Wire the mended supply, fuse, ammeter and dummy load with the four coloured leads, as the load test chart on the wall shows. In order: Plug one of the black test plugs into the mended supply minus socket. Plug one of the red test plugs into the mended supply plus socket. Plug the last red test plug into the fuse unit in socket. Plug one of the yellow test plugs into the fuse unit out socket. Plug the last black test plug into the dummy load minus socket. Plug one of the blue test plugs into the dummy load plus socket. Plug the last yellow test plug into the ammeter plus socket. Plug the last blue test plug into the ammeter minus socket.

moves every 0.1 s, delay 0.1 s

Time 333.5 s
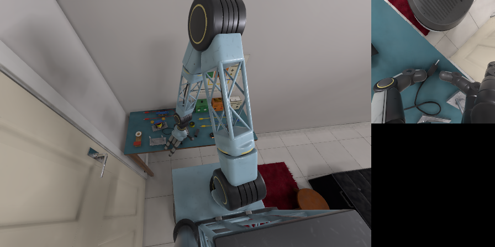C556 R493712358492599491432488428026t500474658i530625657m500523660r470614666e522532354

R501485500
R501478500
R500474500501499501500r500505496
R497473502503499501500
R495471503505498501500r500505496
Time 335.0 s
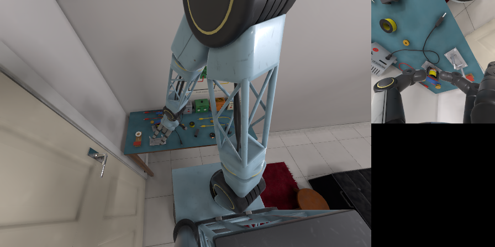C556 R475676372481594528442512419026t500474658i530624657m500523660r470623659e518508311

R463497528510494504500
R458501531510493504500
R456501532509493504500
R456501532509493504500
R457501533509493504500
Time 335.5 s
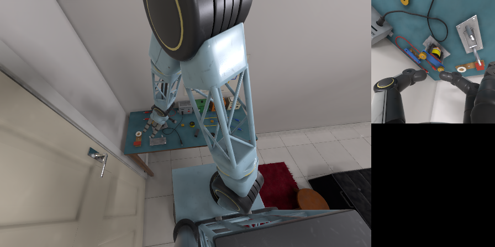C556 R453675388471588539451521416026t500474658i530624657m500523660r470623659e504514314

R457504533507493502500
R457506532503493500500
R467509525498494497500
R479510517494495495500
R488510510491497494500e518511537
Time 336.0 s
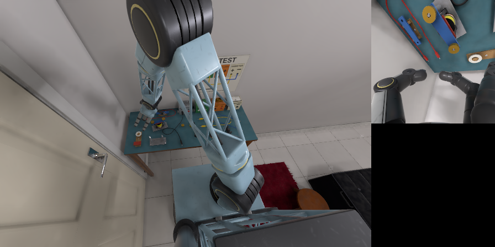C556 R435679401470588537461524411026t500474658i530624657m500523660r470623659e498522326

R490509509490497493500
R488510508490497493500
R486513510489497491500
R484518513484496489500e494532538
R481522516481496486500e483542540
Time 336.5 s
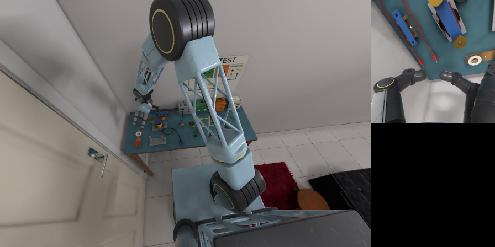C556 R429685407483597517468511406026t500474658i530624657m500523660r470623659e500533344

R482527514482496487500e477547537
R486531510486497490500e477546531
R492533506491498494500
R496532503495499497500
R499527500
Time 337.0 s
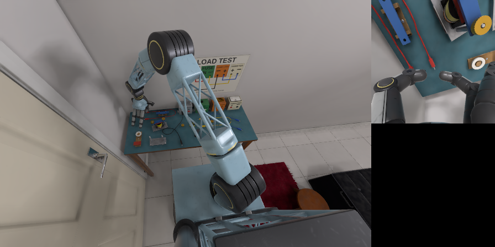C556 R423700411498600495473494404026t500474658i530624657m500523660r470623659e490554359

R500520500
R501511499
hold
hold
hold
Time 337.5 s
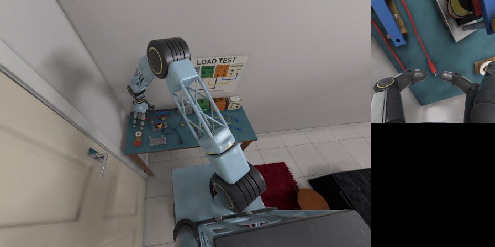C556 R423706411498600495473494404026t500474658i530624657m500523660r470623659e489558360

hold
R501500500
R502501500500499500500
R502503500
R503505500499499500500
R503505500
R503505500499499500500
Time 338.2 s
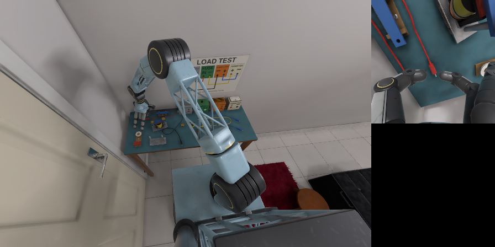C556 R423707411498600494474493404026t500474658i530624657m500523660r470623659e489559362

R503505500499499500500
R503506500
R503506500499500501500
R502505499499499501500
R502505500
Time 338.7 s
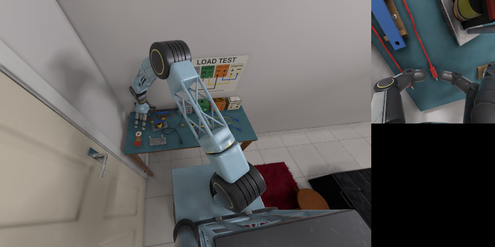C556 R424710411498600492476492403026t500474658i530624657m500523660r470623659e490561364

R501506500
R501506500
R501505499
R501503499
R501503499
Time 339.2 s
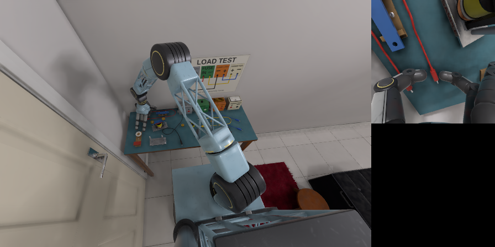C556 R424712411498600492476491403026t500474658i530624657m500523660r470623659e489563365

R501504500
R501504500
R501500499
hold
hold
